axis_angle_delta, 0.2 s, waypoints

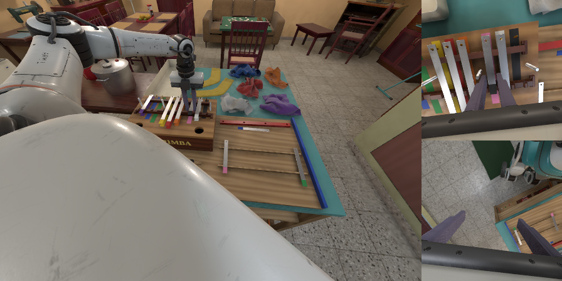R 304 -319 496, 0 0 -100, 0 100 0, 128. L 468 485 147, 0 0 -100, 60 -80 0, 25. Base. Head 42 52. Camera 126 50 581, 46 41 -78, 67 -74 0

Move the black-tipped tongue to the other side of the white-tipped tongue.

right position: 0.0 0.0 0.0
left position: 0.0 0.0 0.0; rotation: 0.09 -1.00 0.00 0.2
head: -0.1 0.0
